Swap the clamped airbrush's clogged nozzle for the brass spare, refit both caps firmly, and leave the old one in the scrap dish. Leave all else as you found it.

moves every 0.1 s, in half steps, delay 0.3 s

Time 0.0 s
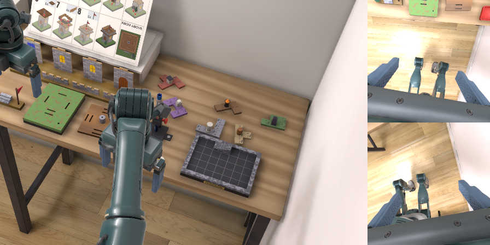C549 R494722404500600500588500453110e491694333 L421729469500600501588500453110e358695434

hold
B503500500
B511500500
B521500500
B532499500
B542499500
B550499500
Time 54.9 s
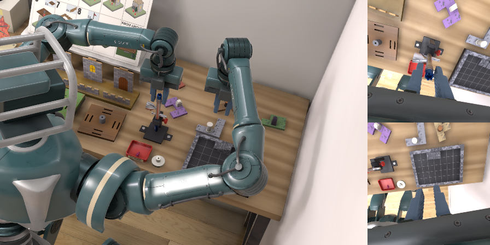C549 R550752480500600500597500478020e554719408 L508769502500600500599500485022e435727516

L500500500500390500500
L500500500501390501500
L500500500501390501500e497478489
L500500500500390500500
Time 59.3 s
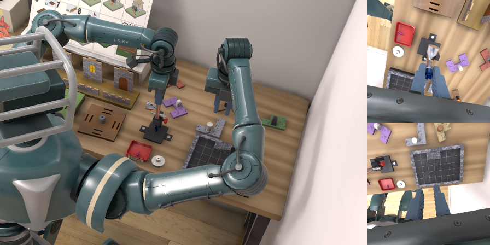C549 R550752480500600500597500478020e554719408 L508769502501600500533499594013e434721514

L499502501500612500500
L499502501500610500500
L499502501499610501500
L499502501499610501500
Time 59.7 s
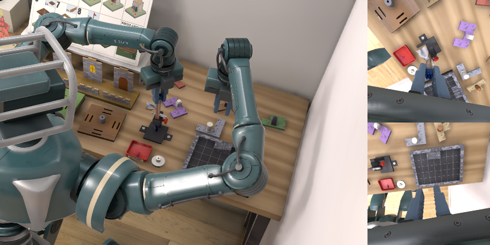C549 R550752480500600500597500478020e554719408 L508769502500600500593500538013e435725516

L499502501500612500500
L500502500499612499500e500506503
L500502500499610501500
L500502500500610500500
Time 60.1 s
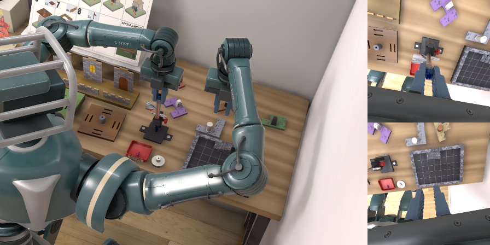C549 R550752480500600500597500478020e554719408 L508769502500600500590500457013e436728517

L500502500499604499500
L500502500499566501500
L500500500500472500500
hold
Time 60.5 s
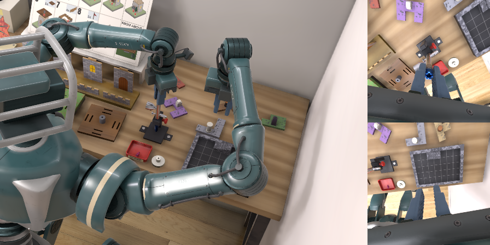C549 R550752480500600500597500478020e554719408 L508769502500600500529500404014e436730517

hold
hold
hold
L500500500500496500510
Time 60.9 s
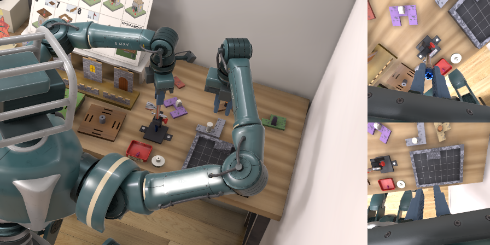C549 R550752480500600500597500478020e554719408 L508769502500600500523500403014e436731517

L500500500500486500508
L500500500500450500500
L500500500501414501500
L500500500501398501500
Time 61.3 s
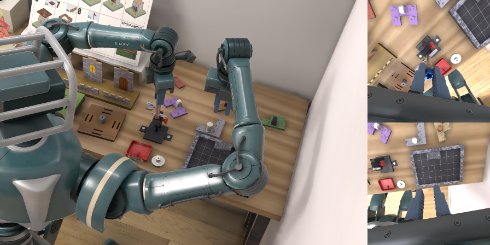C549 R550752480500600500597500478020e554719408 L508769502500600500524500403019e436731517

L500500500500400500500
L500500500500438500500
L500500500500478500500
hold
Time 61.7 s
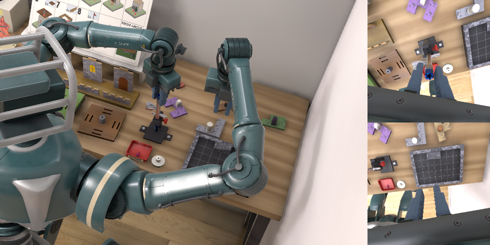C549 R550752480500600500597500478020e554719408 L508769502500600500571500430022e436729517

L500500500500500500485
hold
hold
hold
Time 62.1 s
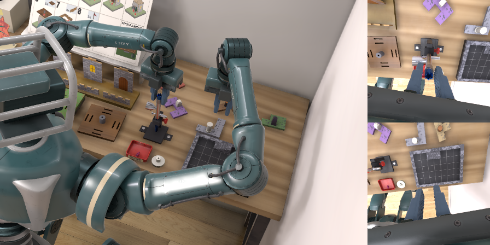C549 R550752480500600500597500478020e554719408 L508769502500600500588500452022e436728517

L500500500500508500500
L500500500500546500500
L500500500500580500500
L500500500500560500500
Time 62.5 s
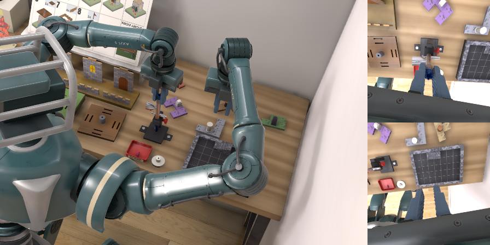C549 R550752480500600500597500478020e554719408 L508769502500600500588500452014e436728517

L500500500500524500500
hold
hold
L500500500500500500516
